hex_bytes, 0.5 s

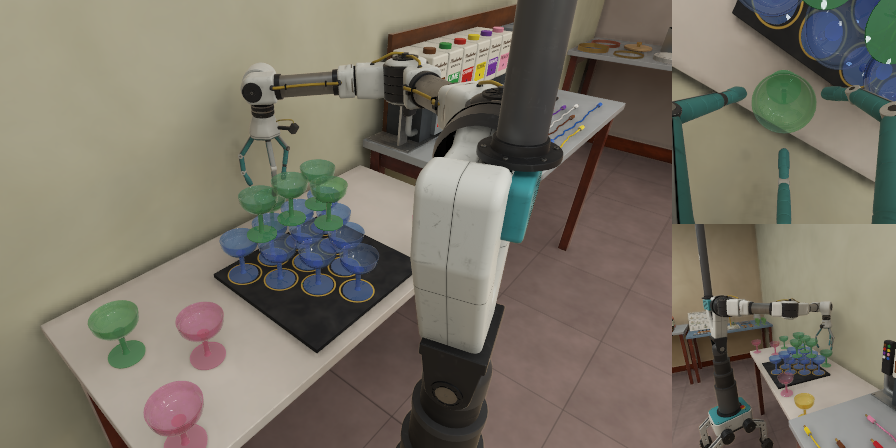R -188 617 1155, 0 100 -1, -63 0 -78, 99, tips 0 -56 199, 48 28 199, -48 27 199. Base. Camera 771, 0 55 84, 100 0 0

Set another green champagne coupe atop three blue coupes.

7FD8078698008008006078007B28008498238007B682A800800800800
